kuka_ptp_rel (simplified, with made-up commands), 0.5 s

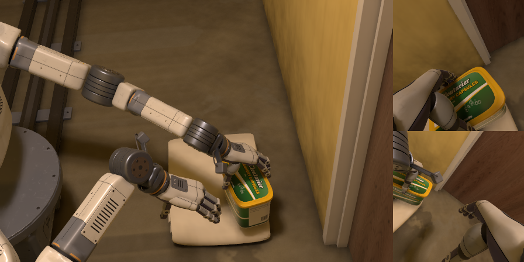R joints 59 52 -55 112 -132 82 -130, 577 -239 359, 0 0 -100, 100 0 0, 96, tips 15 -12 123, 21 106 124, 4 106 125, -13 107 122, -28 104 102. L joints 61 -7 -60 40 15 -65 62, 731 -30 204, 3 -3 -100, -98 -22 -2, 96, tips 16 12 123, 21 -110 122, 4 -110 123, -12 -110 121, -28 -103 103. Torso joints 74. Camera 617 -1032 1411, -1 71 -71, 100 -6 -7

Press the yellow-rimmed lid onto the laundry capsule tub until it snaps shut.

R: PTP_REL {A1 -0.04, A2 -0.12, A3 -0.07, A4 -0.28, A5 0.03, A6 -0.08, A7 -0.12}
L: PTP_REL {A1 -0.34, A2 -0.20, A3 -0.06, A4 -0.82, A5 -0.15, A6 0.76, A7 0.03}
L: GRIP(92.5)
L: SET_thumb({thumb_x 0.6, thumb_y -2.7, thumb_z 0.2})
